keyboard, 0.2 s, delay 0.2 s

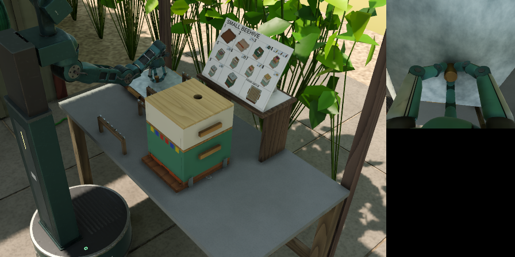R -192 1297 2160, 0 100 0, 32 0 -95, 17, tips 0 -17 151, 14 8 151, -15 9 151. Base. Camera 1360, 1 61 80, 100 -1 0

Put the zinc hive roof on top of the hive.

> r1 z8
